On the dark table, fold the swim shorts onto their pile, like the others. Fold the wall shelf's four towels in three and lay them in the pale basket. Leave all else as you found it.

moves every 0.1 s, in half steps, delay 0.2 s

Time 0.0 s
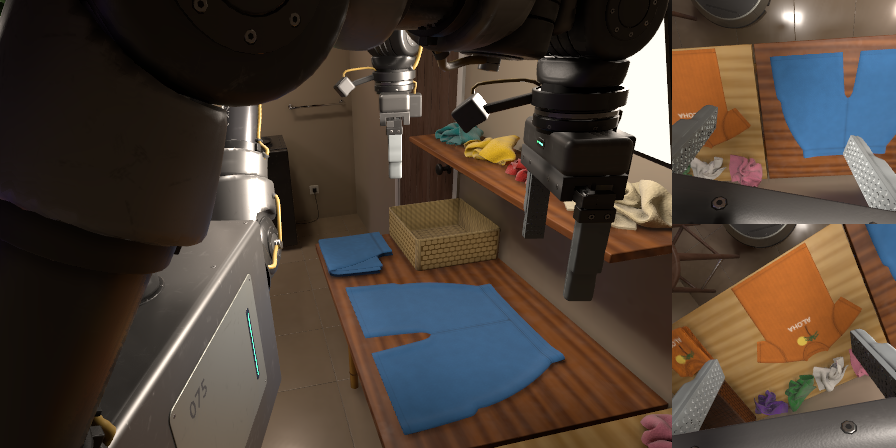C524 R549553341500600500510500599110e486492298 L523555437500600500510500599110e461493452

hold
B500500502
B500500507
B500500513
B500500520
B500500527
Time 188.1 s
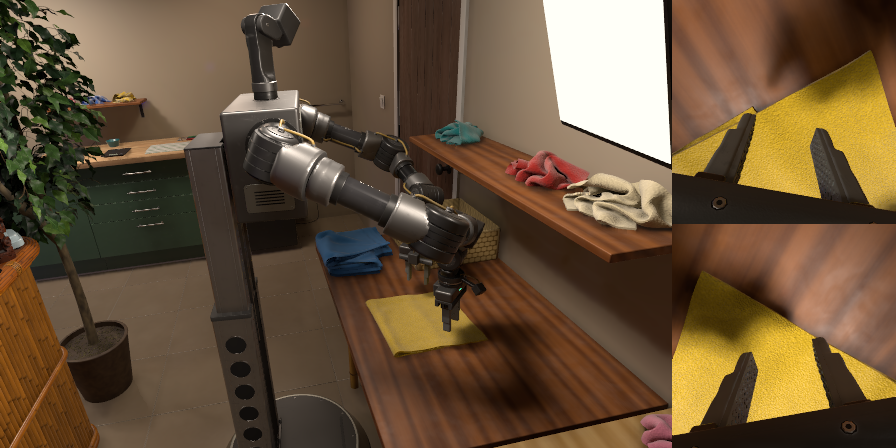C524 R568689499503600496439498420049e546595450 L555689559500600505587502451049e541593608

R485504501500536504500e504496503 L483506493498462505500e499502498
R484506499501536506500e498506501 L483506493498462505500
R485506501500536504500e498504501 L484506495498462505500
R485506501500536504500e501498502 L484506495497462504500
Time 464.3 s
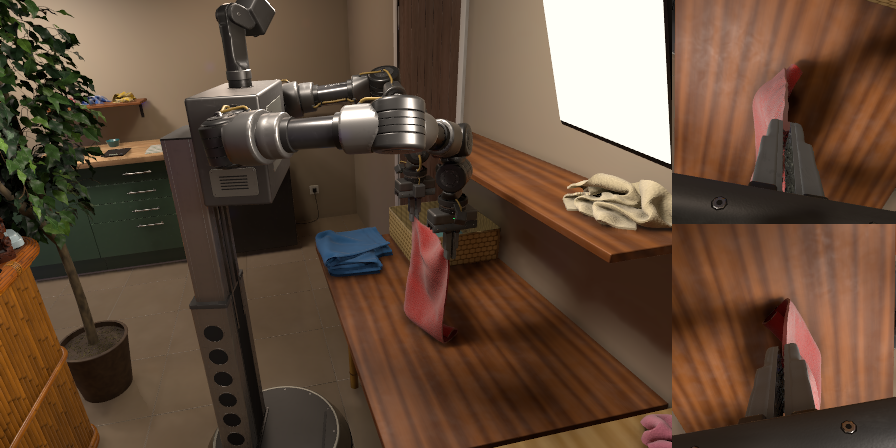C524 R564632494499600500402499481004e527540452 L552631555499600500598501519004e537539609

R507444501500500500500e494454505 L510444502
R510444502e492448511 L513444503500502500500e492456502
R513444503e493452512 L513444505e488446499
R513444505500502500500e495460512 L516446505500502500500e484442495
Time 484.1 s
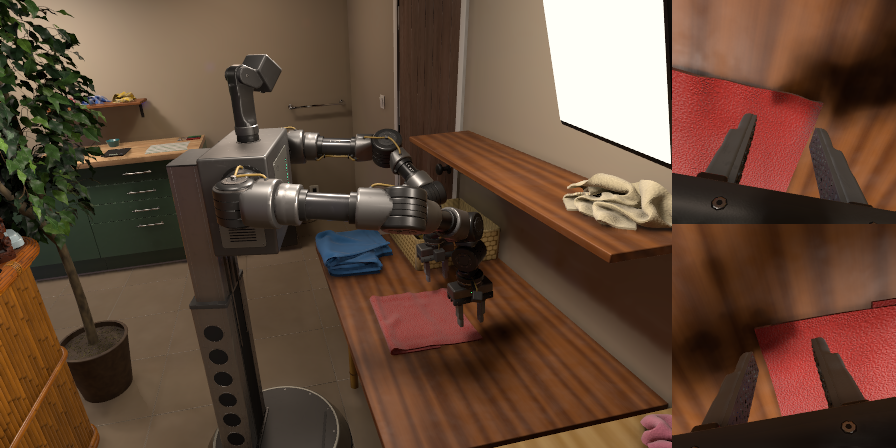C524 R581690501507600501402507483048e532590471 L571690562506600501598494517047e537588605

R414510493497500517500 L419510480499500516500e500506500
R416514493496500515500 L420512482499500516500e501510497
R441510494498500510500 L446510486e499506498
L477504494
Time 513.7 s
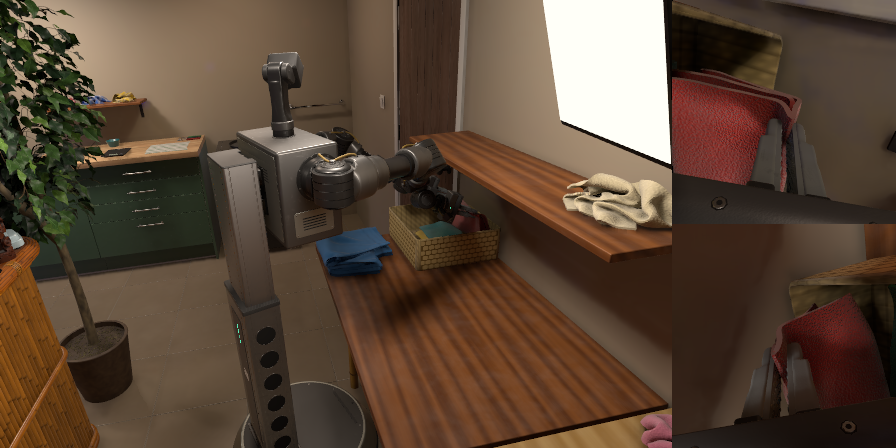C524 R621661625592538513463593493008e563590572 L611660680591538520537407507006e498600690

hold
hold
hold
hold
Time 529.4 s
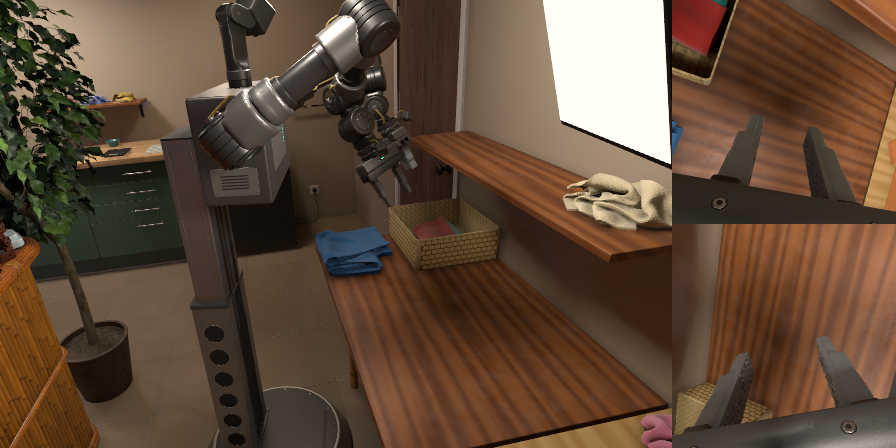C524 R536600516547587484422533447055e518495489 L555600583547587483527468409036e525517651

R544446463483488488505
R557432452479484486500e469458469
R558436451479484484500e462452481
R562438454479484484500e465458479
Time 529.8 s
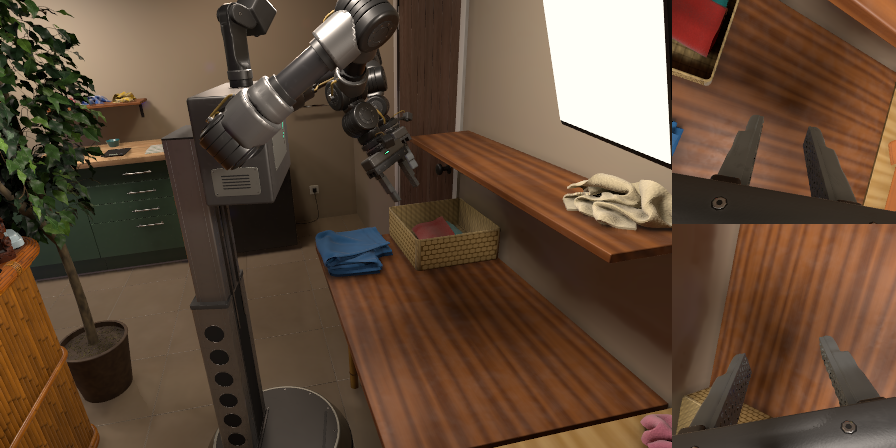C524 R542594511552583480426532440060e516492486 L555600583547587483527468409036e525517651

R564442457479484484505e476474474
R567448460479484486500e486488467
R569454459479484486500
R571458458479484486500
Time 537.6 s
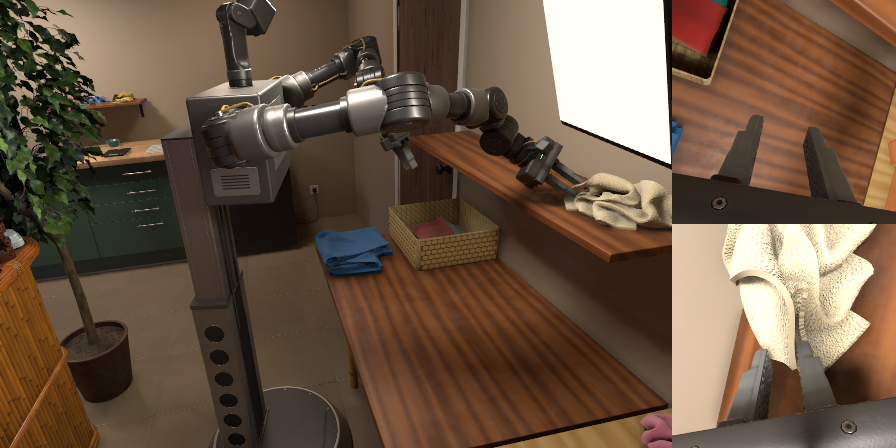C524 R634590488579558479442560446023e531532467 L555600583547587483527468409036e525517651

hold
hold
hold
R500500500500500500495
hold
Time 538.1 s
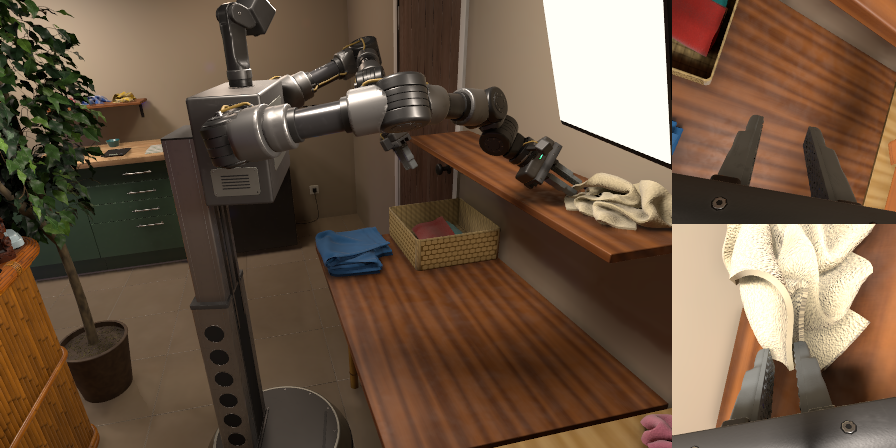C524 R634590488579558479442560445019e531532467 L555600583547587483527468409036e525517651

hold
hold
R500500500500500500496
hold
hold
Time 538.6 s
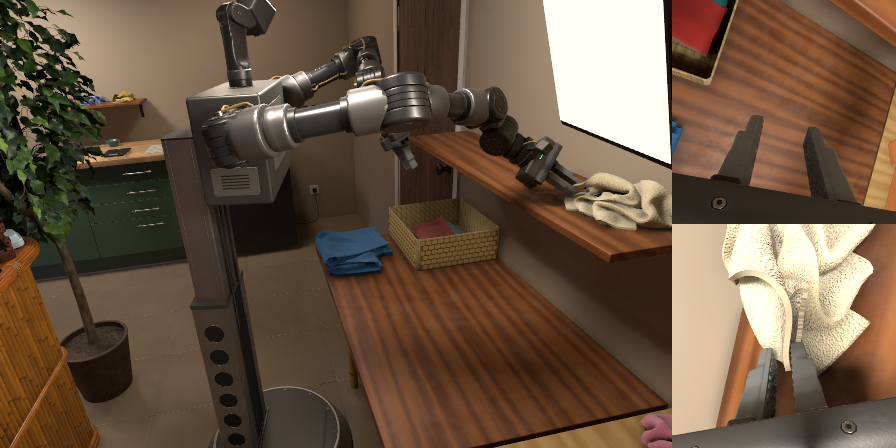C524 R634590488579558479442560445014e531532467 L555600583547587483527468409036e525517651

hold
R500498500500500500497
hold
hold
hold
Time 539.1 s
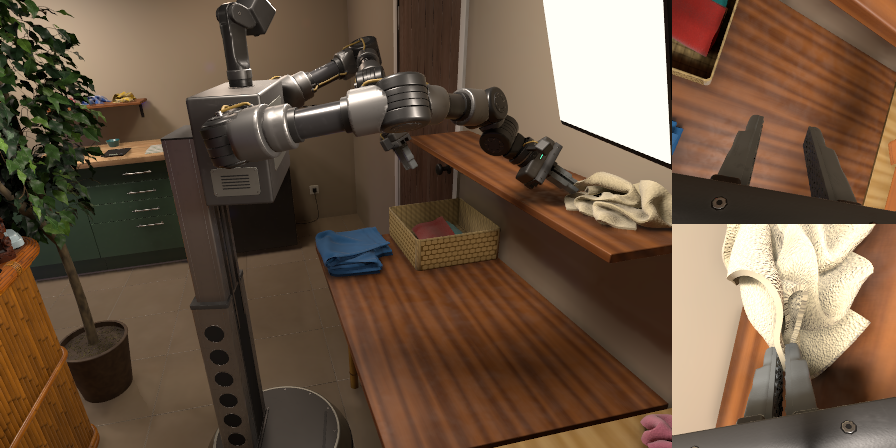C524 R634590488579558479442560445005e531532467 L555600583547587483527468409036e525517651

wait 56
R493488504
R486476507
R480468510
R479468512
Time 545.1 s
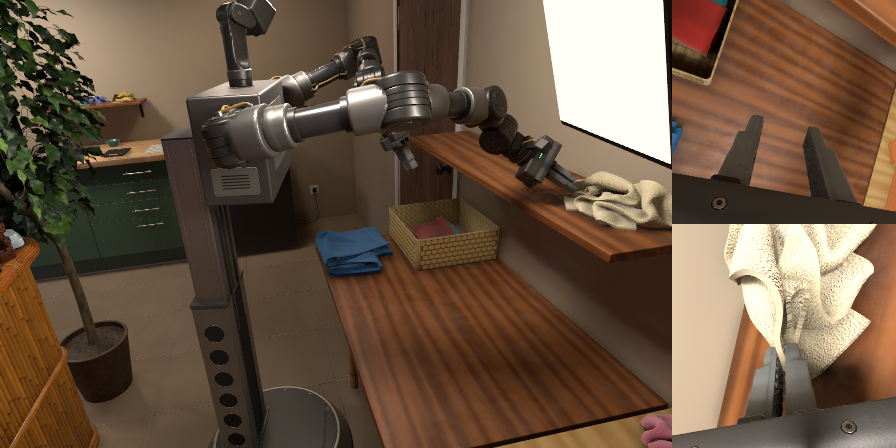C524 R634588488579558479442560445005e531532467 L555600583547587483527468409036e525517651

R481468512
R483470511
R483470511
R483468511
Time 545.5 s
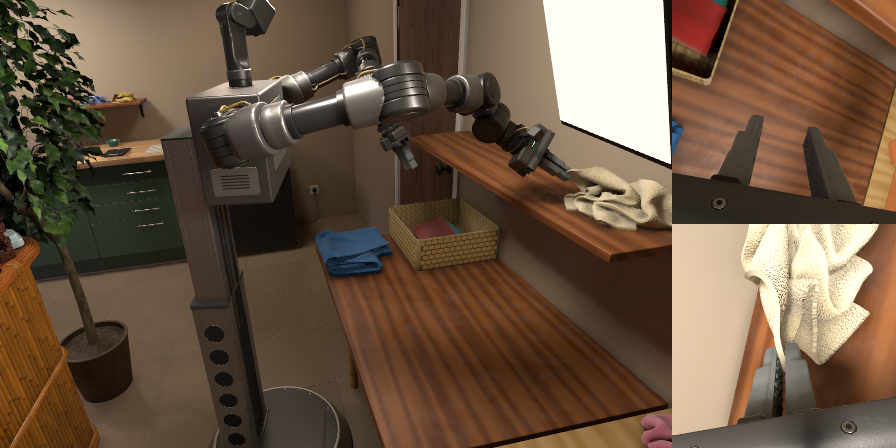C524 R630582490579558479442560445005e530527466 L555600583547587483527468409036e525517651

R487480506
hold
hold
hold
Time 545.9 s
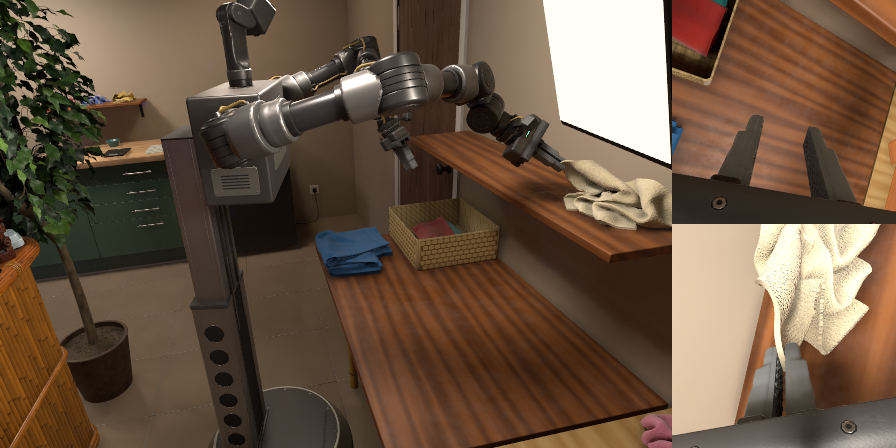C524 R627577492579558479442560445005e529523465 L555600583547587483527468409036e525517651

hold
hold
hold
R480476510496494506500 L499512494492494502500
R461456520495488512500e485454496 L499524489484490504500
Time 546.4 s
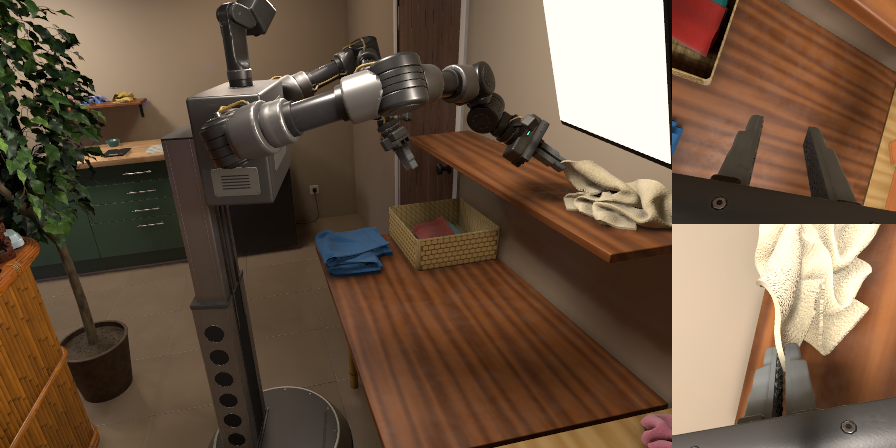C524 R627577492579558479442560445005e529523465 L555600583547587483527468409036e525517651

R450444525495486516500 L498528487479488504500
R447448524493486517500 L497528490478486504503
R448450526494484519500 L497526490477486503500
R451456522494484519500 L497526490477488503500
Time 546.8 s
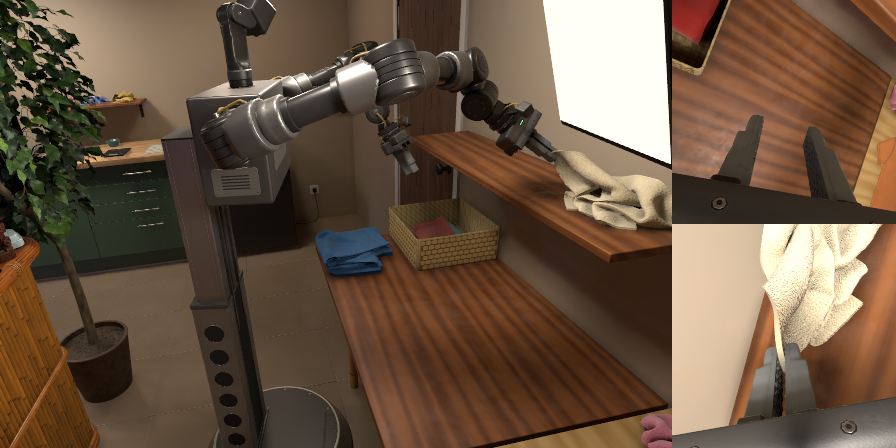C524 R621571495576562482442555440005e526516464 L555604581546586478532461414036e526521653

R452466520495486518500 L497522490480490501500
R452474520493486517500 L496520493482494500500
R452480520493484517495 L496516493489506492500
R452482520494484519500e480462505 L496514497496518484500
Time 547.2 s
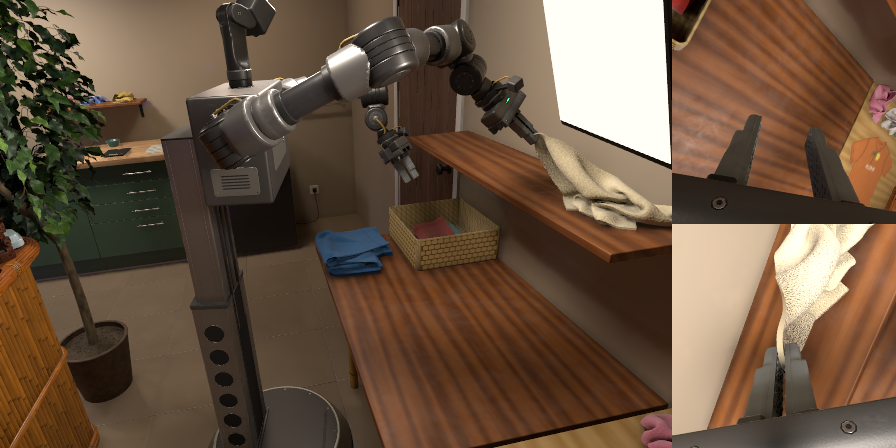C524 R611562500570570487442545432005e522508464 L554609579547583470540449424039e525530658

R453486519494484519500e478456509 L495512498499526480500
R455488518494484519500e476454514 L494512496500528478500
R455488518494484519500e476458514 L494512496500528478500
R456488515494484519500e476460514 L494510496500526478500
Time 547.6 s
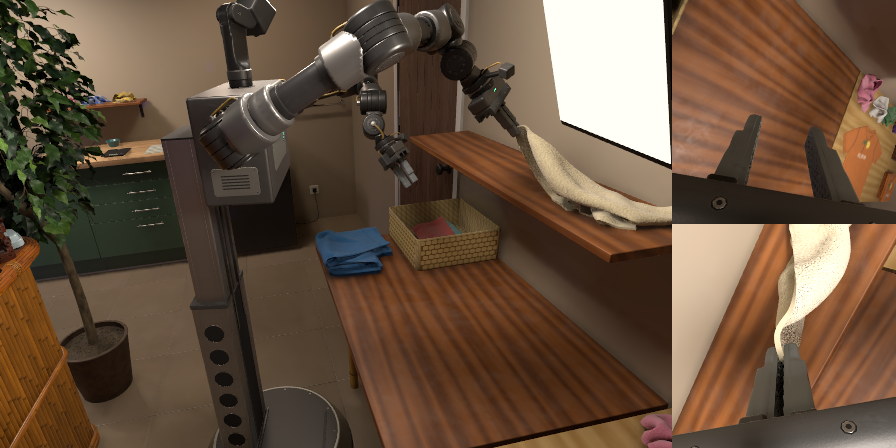C524 R602558503563577491445535424003e519501465 L554612578550577461528443423039e523538665

R455490513494484519500e481468512 L492508497500526478500
R457490512494484519500e486476512 L491508495500526478503
R457492512494484519500e485476514 L489510496501528479500
R458492514493484517500e480470519 L489508496501528479500
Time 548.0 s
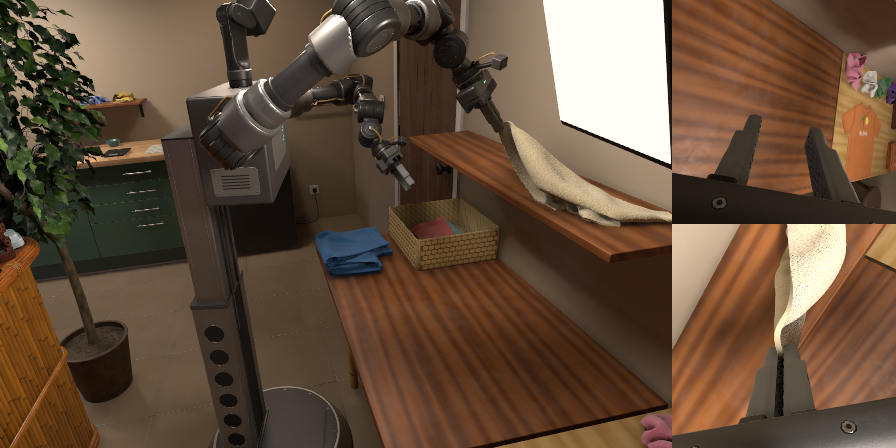C524 R593556507553584494451525417003e514493467 L553614578554570452505441420039e518549673

R455492513494484519500e482474518 L489508496500528478500
R455492513494484519500 L489506496498528479500
R455494513494484519500 L487506497498526479500
R455494513493484517500e487480520 L487506495500526478500
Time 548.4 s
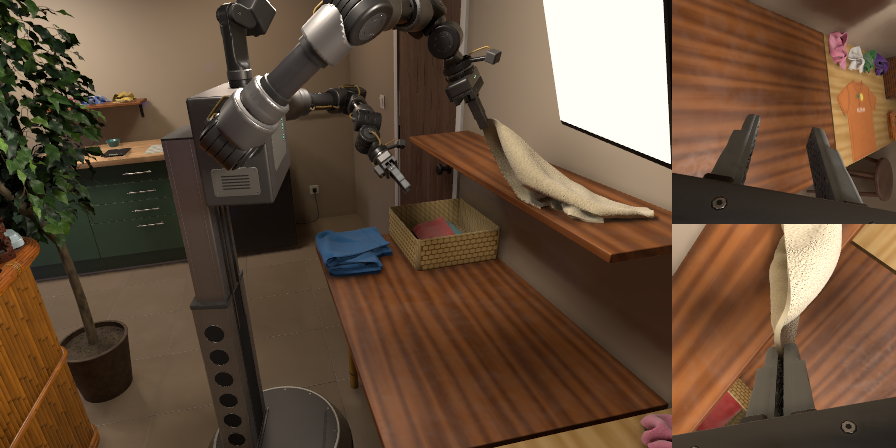C524 R585555509543590495458516411003e511488470 L551616577553562443481443420042e511559680

R454496511494484519500e486478521 L487506495500526478500
R453496512494484519500e486480521 L487506495500528478500
R451498513494484519500e484480521 L486506498500528478500
R451500513491484518500e481476525 L485508496500526478500
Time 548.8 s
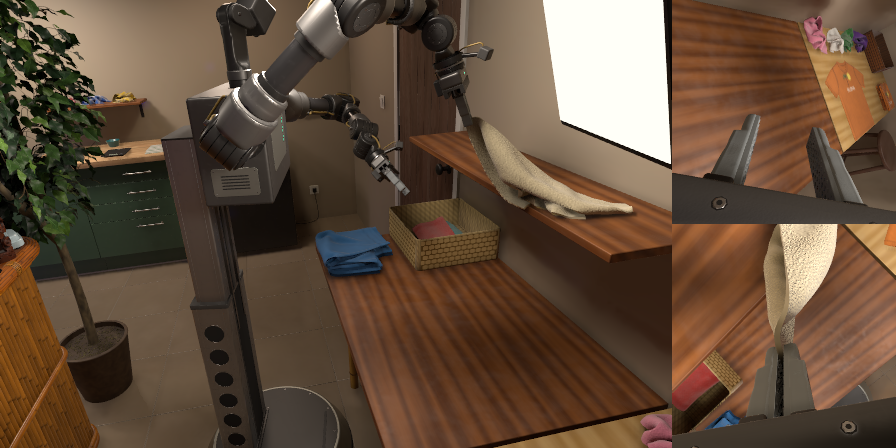C524 R576554512532594495466507406003e508484473 L548617576550555433459447426042e504566685

R448500512492482520500e484478526 L485506496497524477500
R446502513491480522500 L485506496495520476500
R444504514492480524500 L486504498492518475500
R444506514492478524500 L484504499492516475500
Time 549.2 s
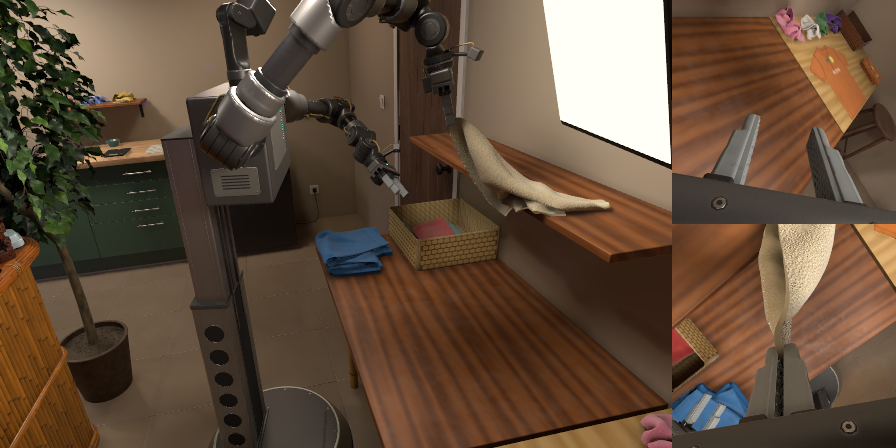C524 R566553515521598493477498403003e505480477 L545618575545547424438455435042e499570688

R442508513491478527500 L481504498490514476500
R442512513491478527500e487488538 L481504498490514476500
R442514513490478525500e483486542 L481504498490514476500
R440516514490478525500e486490538 L479504499489516474500
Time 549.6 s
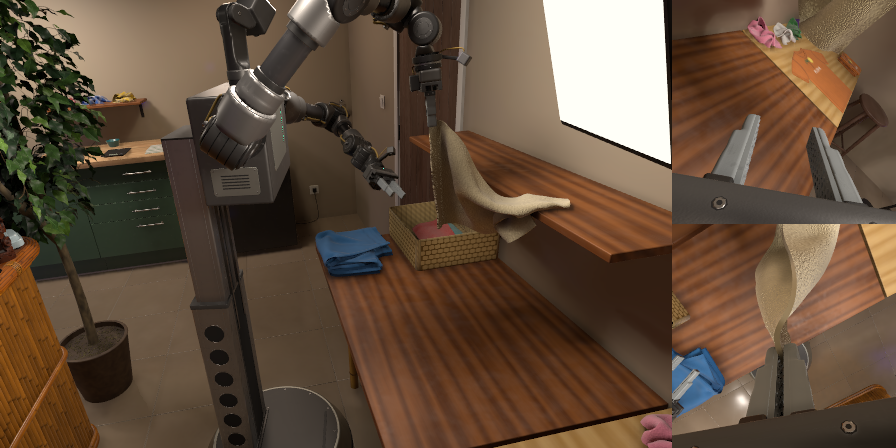C524 R555555517505599489493490401003e503478482 L542619575543535417425464445042e494576690

R438518515492478524500e493496535 L475504499490516476500
R437520513491478527500 L476504501490514476500
R439522512490478525500 L477502498490514476500
R436524511490478525500 L475502499490514476500
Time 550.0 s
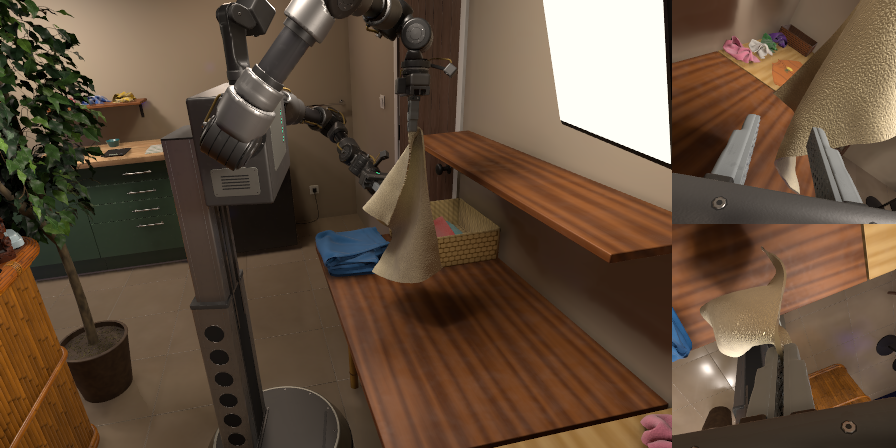C524 R543558520491598482510483402003e501476490 L538620575539522411414474456042e490580691

R436526514492478524500 L473502500490516476500
R435526512493478526500 L473504500490516476500e498510496
R435526512491478527500 L473504500489516474500
R439526512492480524500 L475502499490514476500
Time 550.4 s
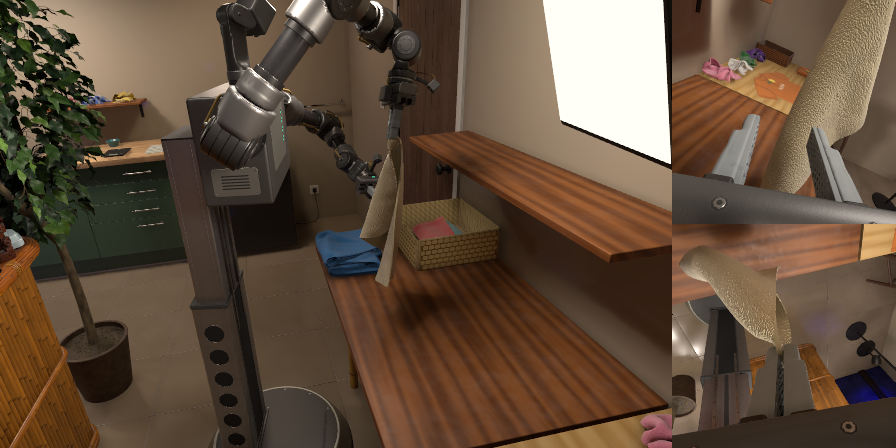C524 R530563523478594474528480406003e501477496 L533621575532510406407487466042e487584692

R462516508495486516500 L482502500495508485500
R484506504
hold
R499500498
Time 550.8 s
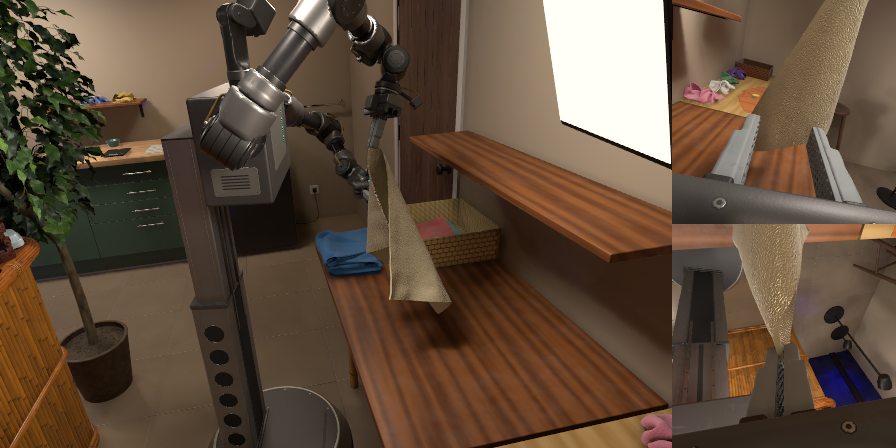C524 R519567525468588465543481412003e502479502 L528621575525500403403500475042e487586691

hold
hold
hold
L501500502
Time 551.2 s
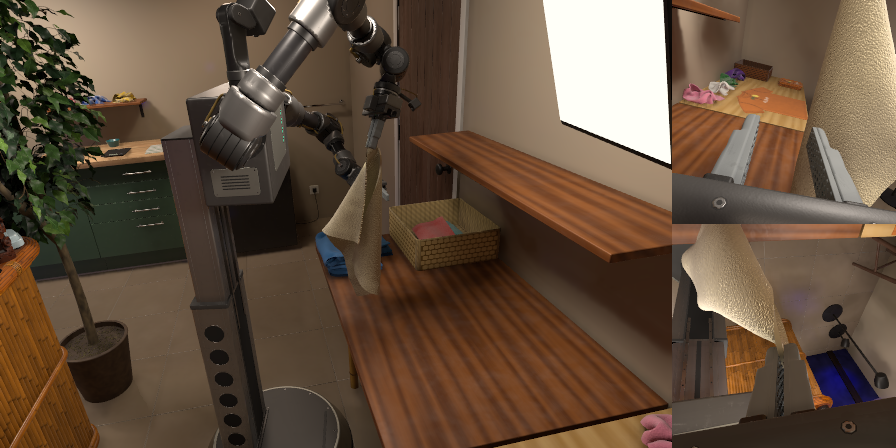C524 R518568525467588465544482412003e502479502 L528621575525500403403500475042e487586691

hold
hold
hold
hold
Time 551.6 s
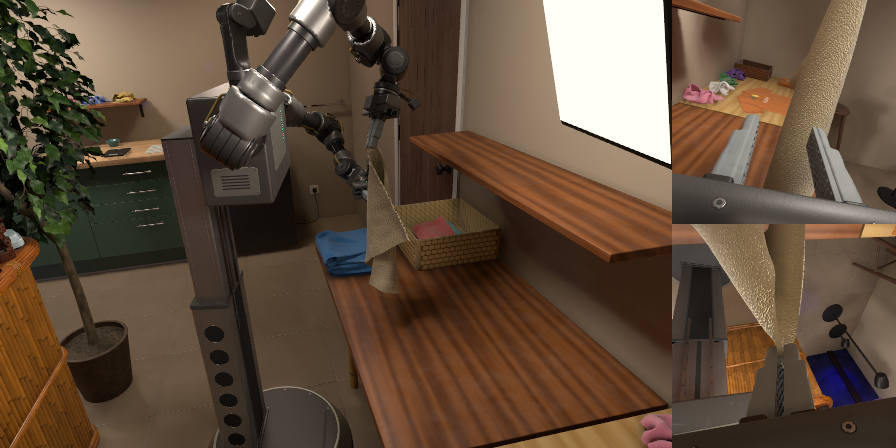C524 R518568525467588465544482412003e502479502 L528621575525500403403500475042e487586691

hold
hold
hold
hold
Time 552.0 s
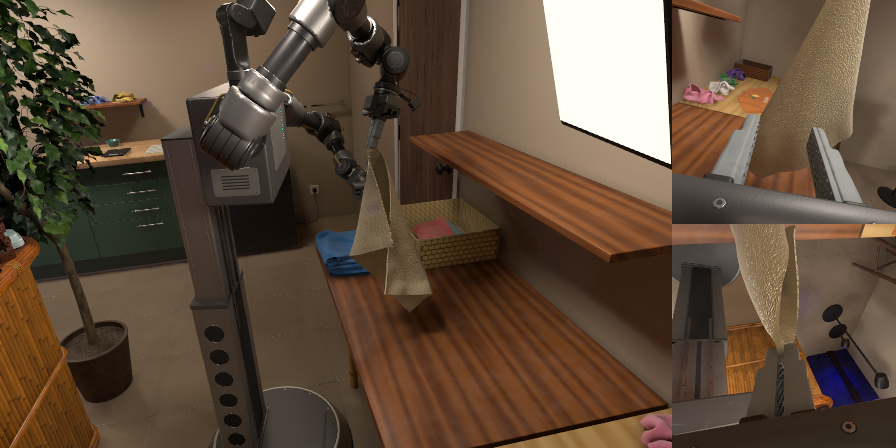C524 R519568525467588465544482412003e502479502 L528621575525500403403500475042e487586691

hold
hold
hold
hold
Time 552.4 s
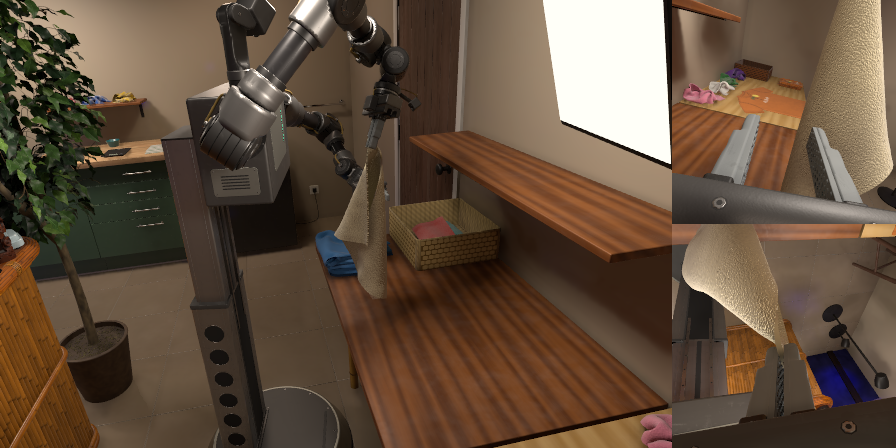C524 R519568525467588465544482412003e502479502 L528621575525500403403500475042e487586691

hold
hold
hold
hold
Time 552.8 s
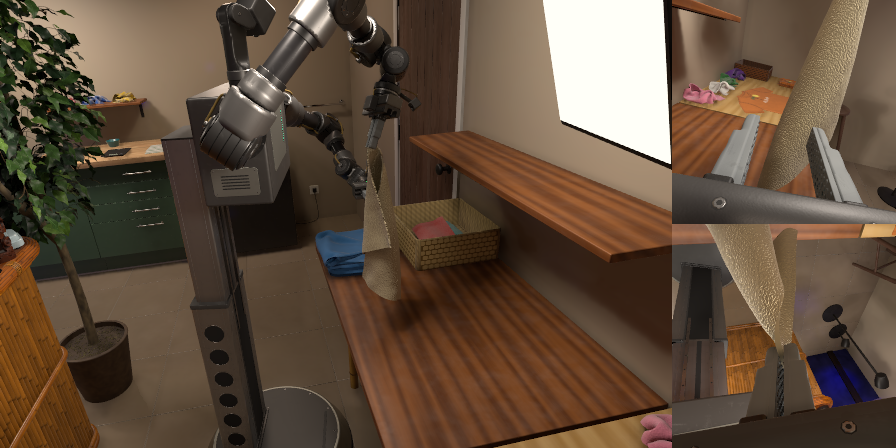C524 R519568525467588465544482412003e502479502 L528621575525500403403500475042e487586691

hold
hold
hold
hold
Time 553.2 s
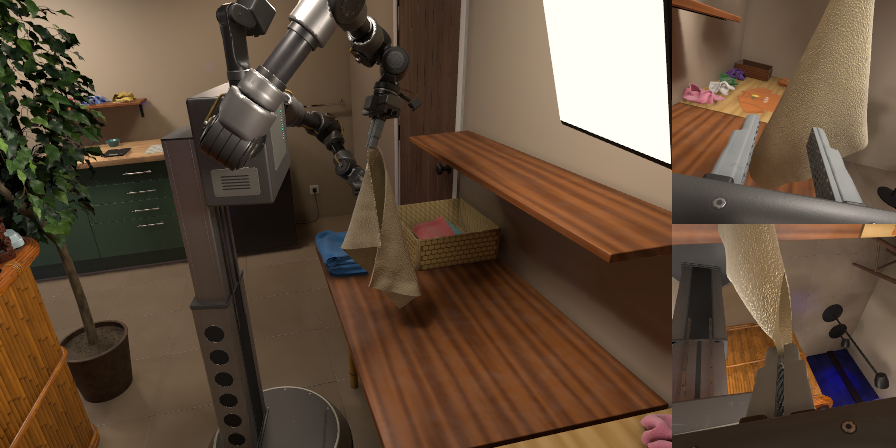C524 R519568525467588465544482412003e502479502 L528621575525500403403500475042e487586691

hold
hold
hold
hold
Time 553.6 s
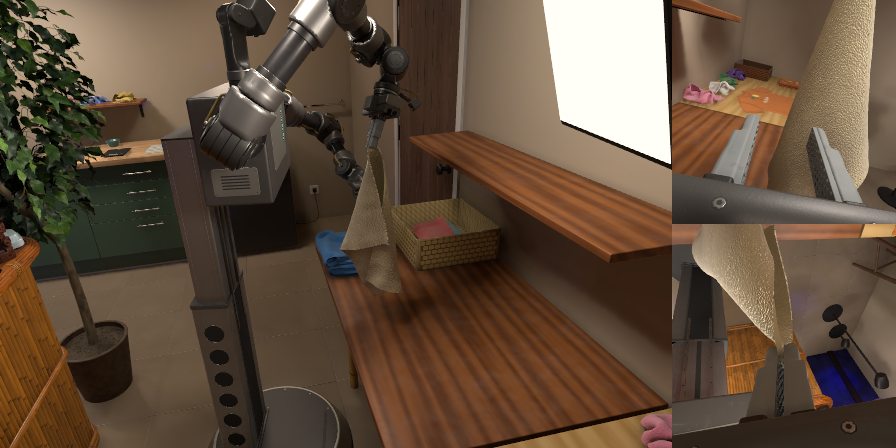C524 R519568525467588465544482412003e502479502 L528621575525500403403500475042e487586691

hold
hold
hold
hold
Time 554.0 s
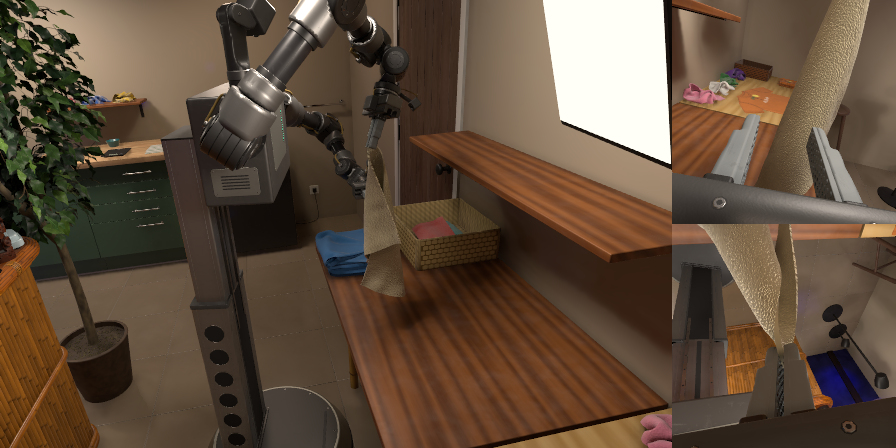C524 R519568525467588465544482412003e502479502 L528621575525500403403500475042e487586691

hold
hold
hold
hold
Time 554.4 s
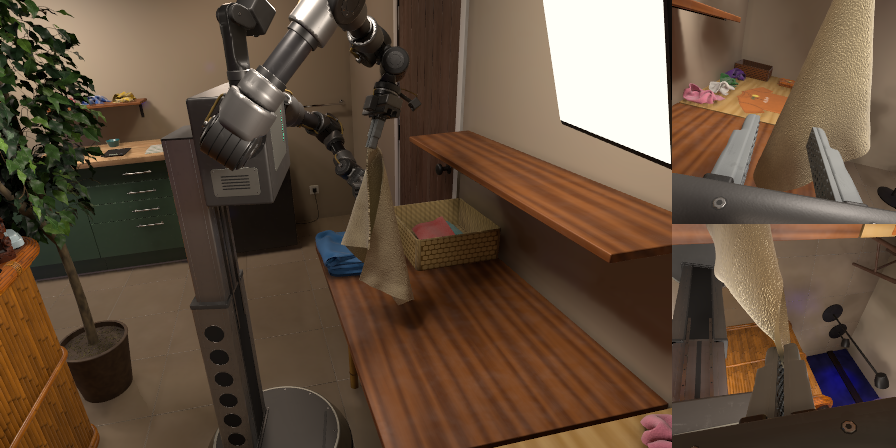C524 R519568525467588465544482412003e502479502 L528621575525500403403500475042e487586691

hold
hold
hold
hold
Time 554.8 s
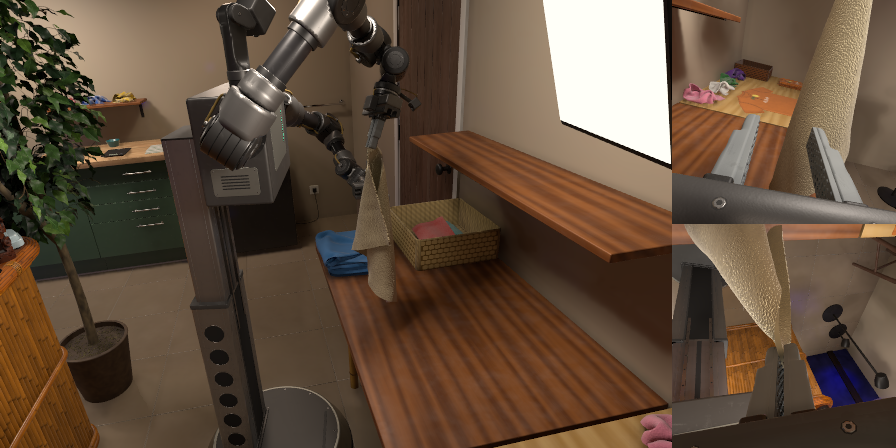C524 R519568525467588465544482412003e502479502 L528621575525500403403500475042e487586691

hold
hold
hold
hold
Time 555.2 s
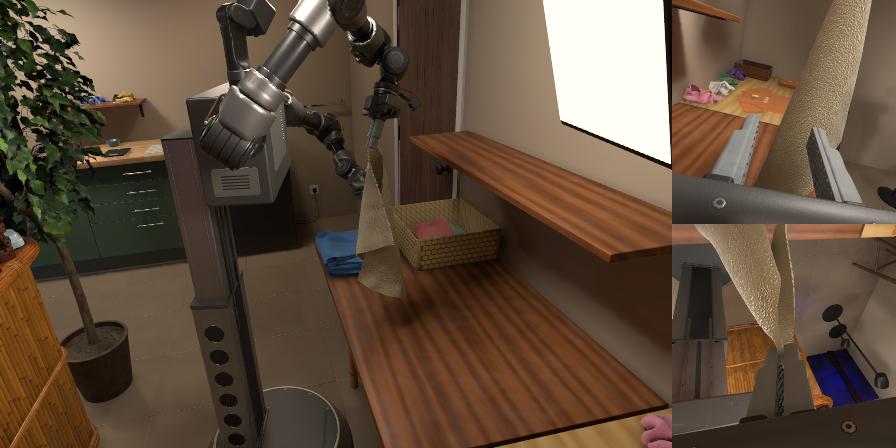C524 R519568525467588465544482412003e502479502 L528621575525500403403500475042e487586691

hold
hold
hold
hold
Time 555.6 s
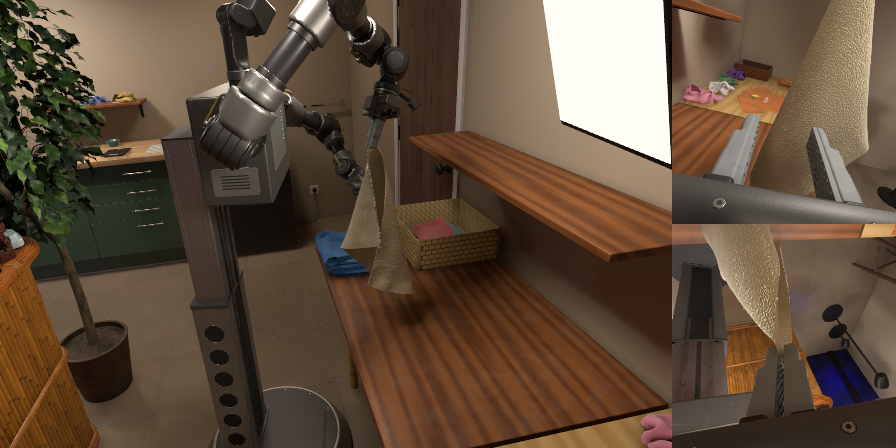C524 R519568525467588465544482412003e502479502 L528621575525500403403500475042e487586691

hold
hold
hold
hold
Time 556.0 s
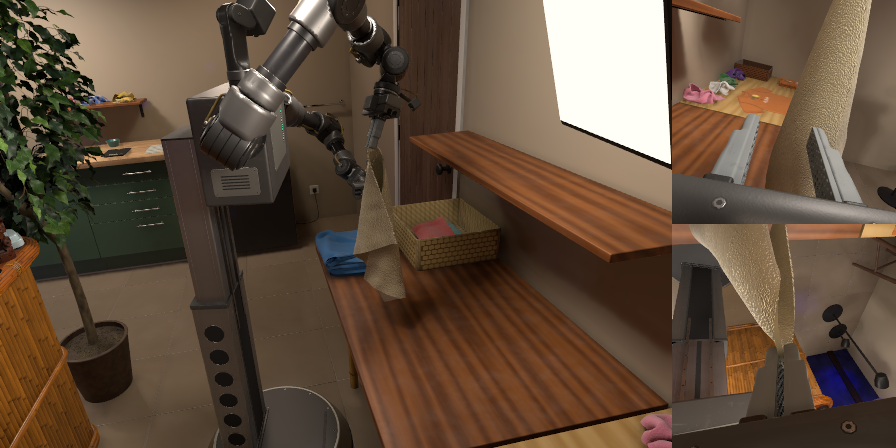C524 R519568525467588465544482412003e502479502 L528621575525500403403500475042e487586691

hold
hold
hold
hold
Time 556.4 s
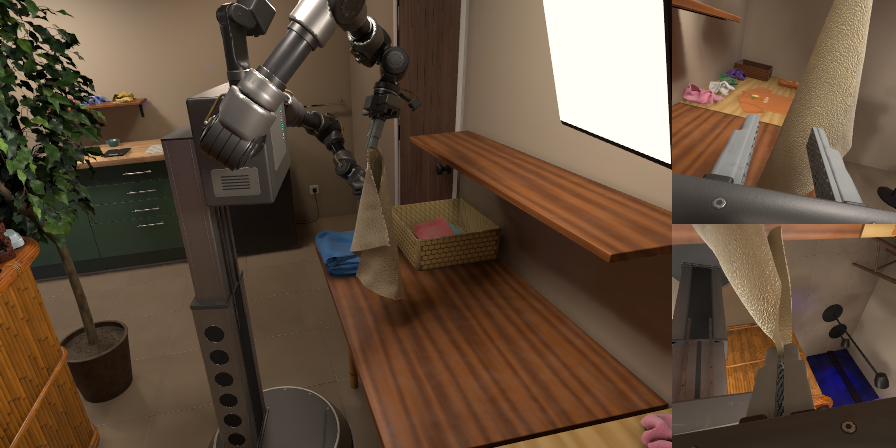C524 R519568525467588465544482412003e502479502 L528621575525500403403500475042e487586691

hold
hold
hold
hold
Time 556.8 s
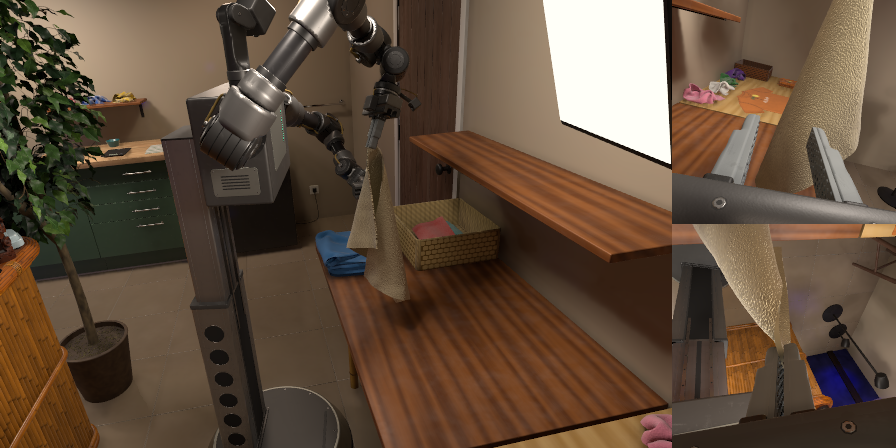C524 R519568525467588465544482412003e502479502 L528621575525500403403500475042e487586691

hold
hold
hold
hold
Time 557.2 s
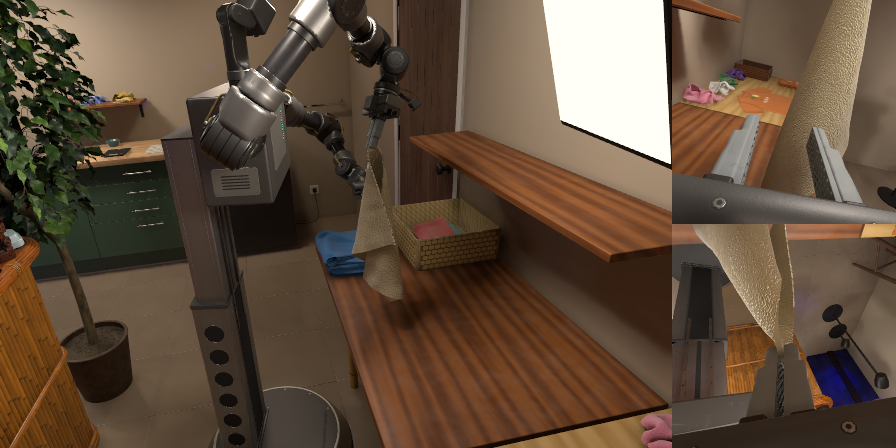C524 R519568525467588465544482412003e502479502 L528621575525500403403500475042e487586691

hold
hold
hold
hold
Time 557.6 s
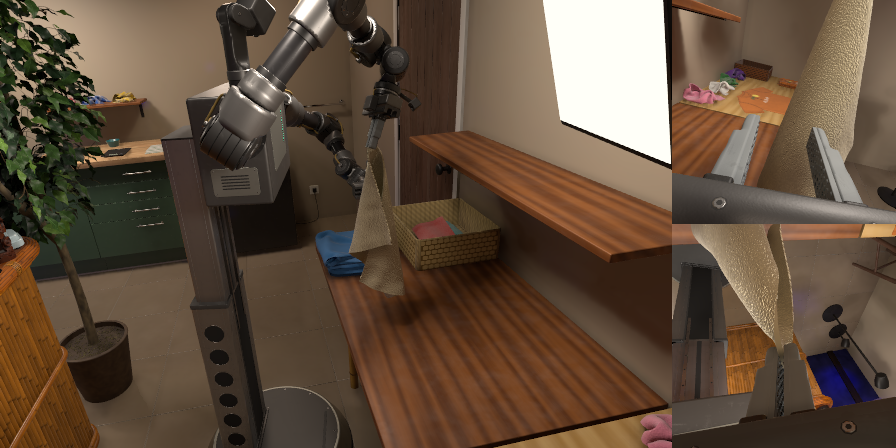C524 R519568525467588465544482412003e502479502 L528621575525500403403500475042e487586691

hold
hold
hold
hold
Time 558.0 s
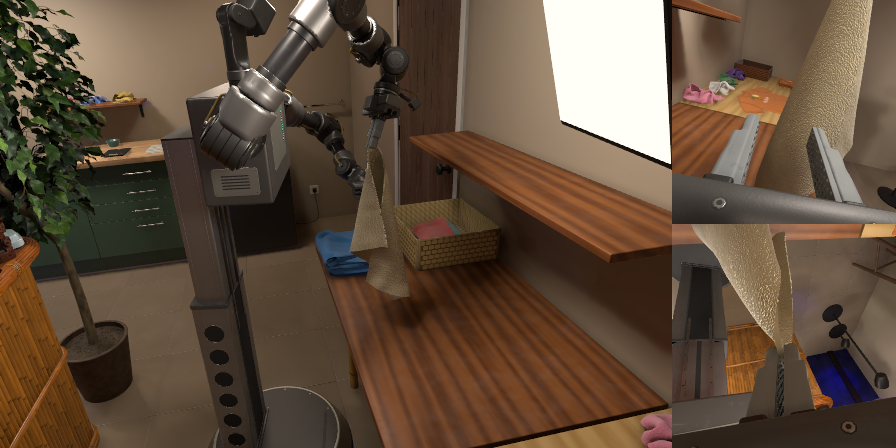C524 R519568525467588465544482412003e502479502 L528621575525500403403500475042e487586691

hold
hold
hold
hold
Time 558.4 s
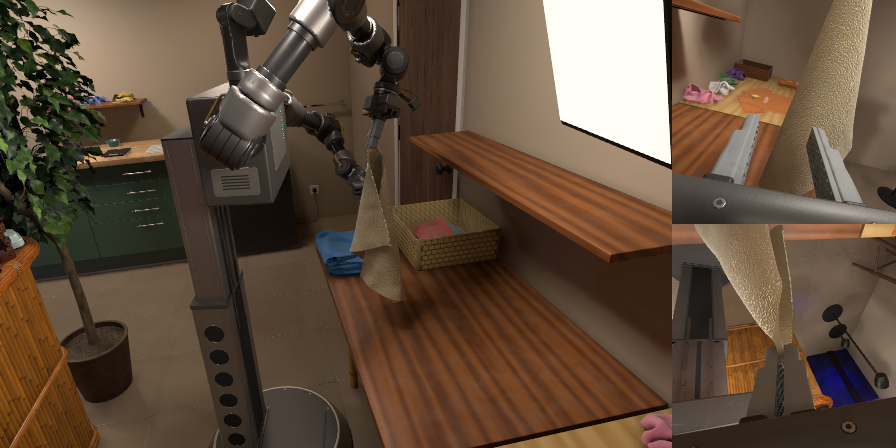C524 R519568525467588465544482412003e502479502 L528621575525500403403500475042e487586691

hold
hold
hold
hold
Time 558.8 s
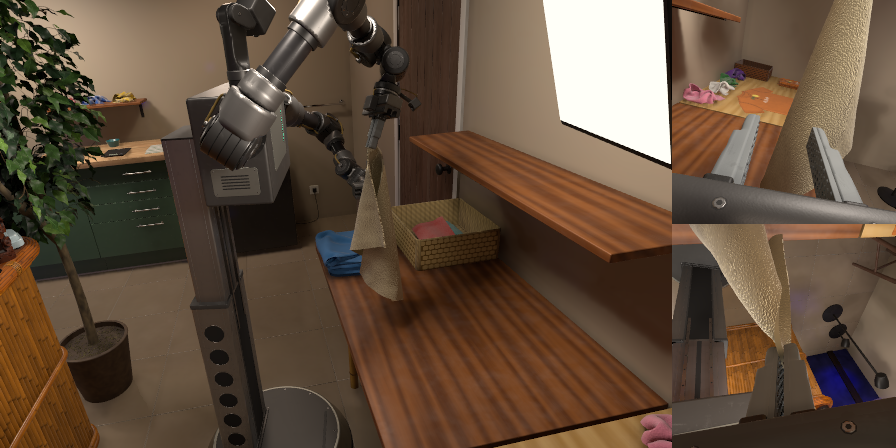C524 R519568525467588465544482412003e502479502 L528621575525500403403500475042e487586691

hold
hold
hold
hold
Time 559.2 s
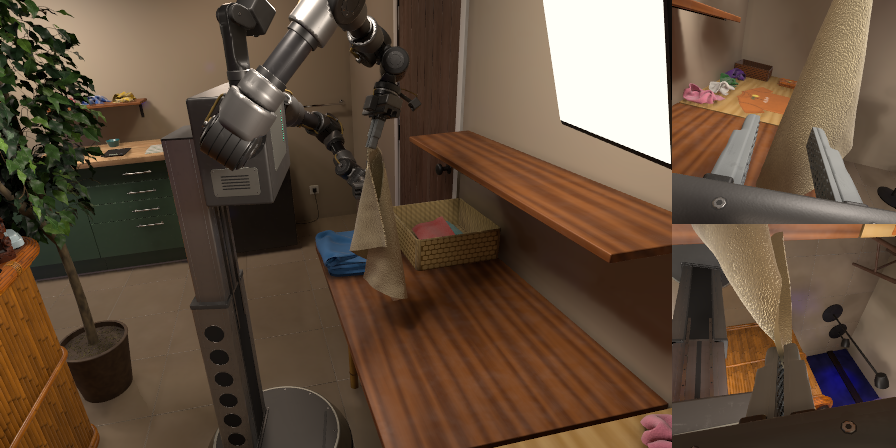C524 R519568525467588465544482412003e502479502 L528621575525500403403500475042e487586691

hold
hold
hold
hold
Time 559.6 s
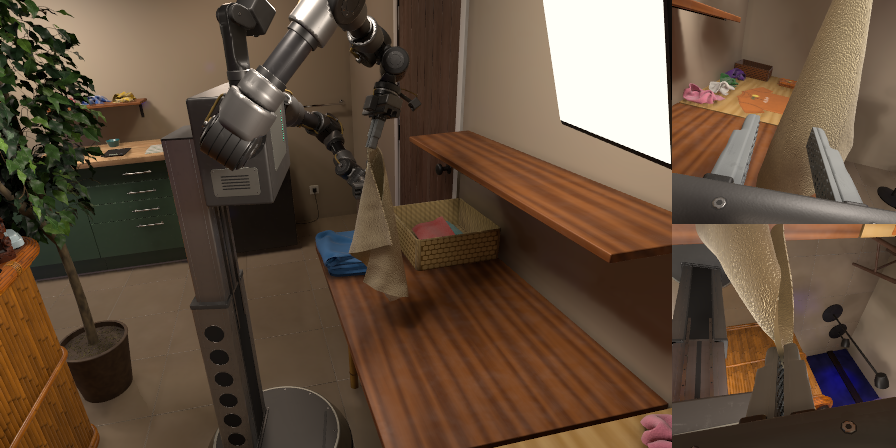C524 R519568525467588465544482412003e502479502 L528621575525500403403500475042e487586691

hold
hold
hold
hold
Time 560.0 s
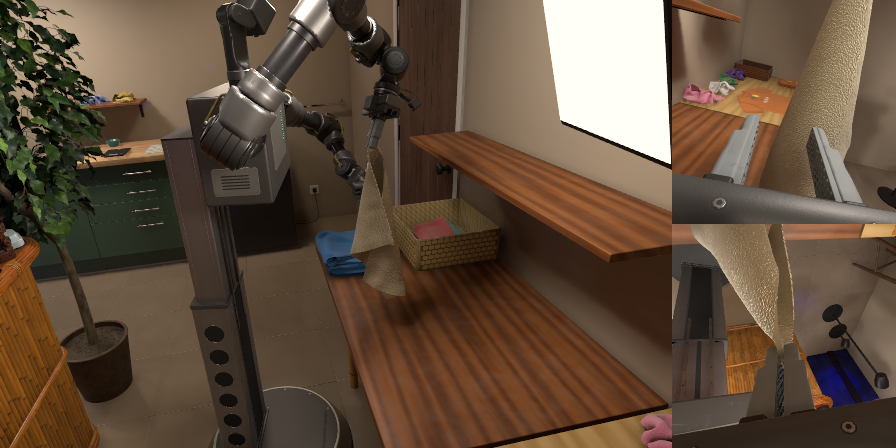C524 R519568525467588465544482412003e502479502 L528621575525500403403500475042e487586691

hold
hold
hold
R515506477501512497500 L504502503507496510500
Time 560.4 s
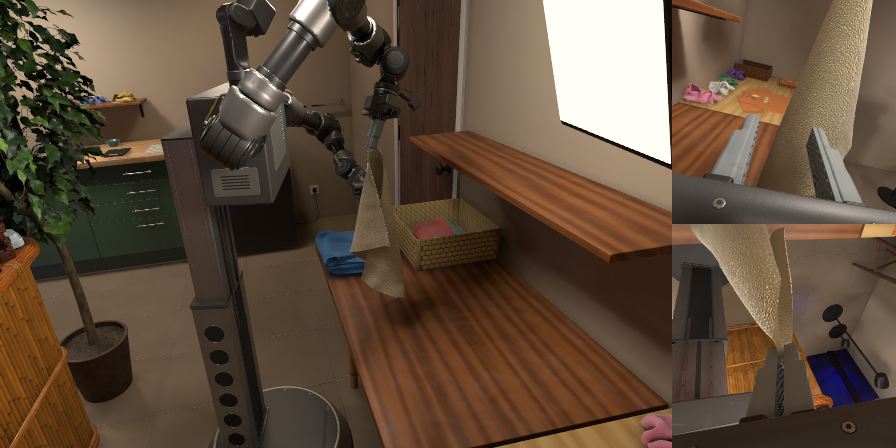C524 R519568525467588465544482412003e502479502 L528621575525500403403500475042e487586691

R531510454500524496500 L509504505514492520500
R540514440502532495500 L512506505519490524500
R540514440502532495500 L511506504519492524500
R538514441502532495500 L510506506519492524500
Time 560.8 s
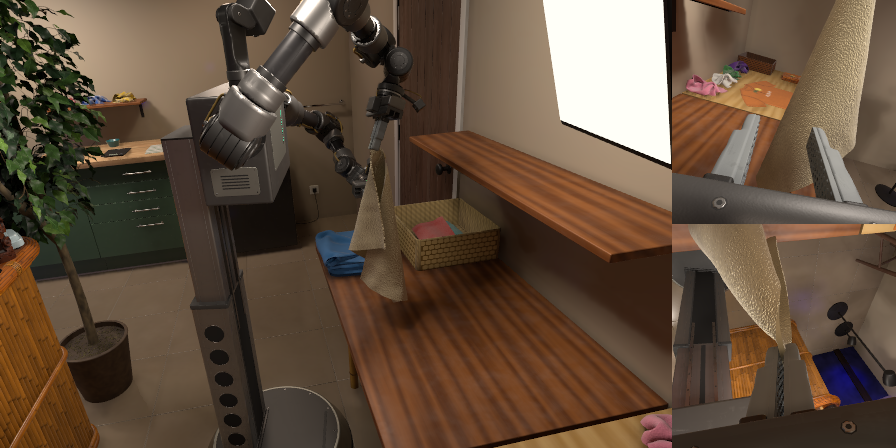C524 R521569522466588468537481409003e504480498 L529622576527506404404495473042e487584692

R536512446500532496500 L509506509519490524500
R535512449499534494500 L507506510519490524500
R536510451499534494500 L507506510519490524500
R536512451502532495500 L508506507520490523500
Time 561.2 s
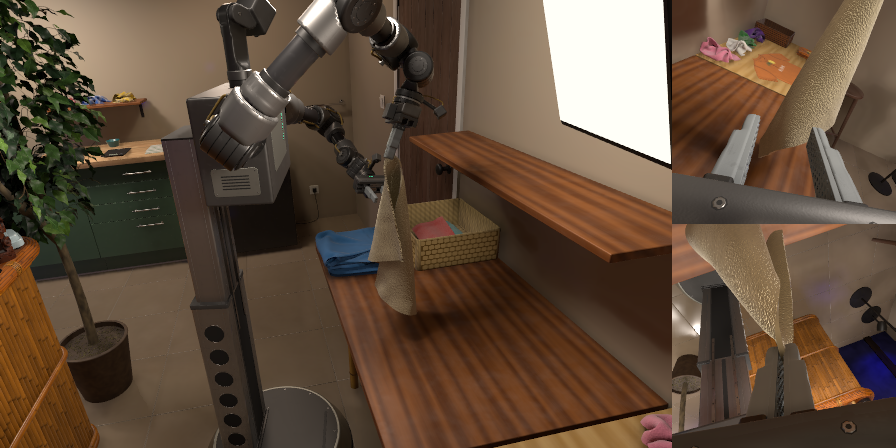C524 R529571510462590477515482403003e508484486 L531623577530523407408483466042e487579694

R535512449502532495500 L510506506521490525500
R534512452502530495500 L508504507517488525500
R533510455500526496500 L508504507515486526500
R534510456500522496500 L506504508512482525500
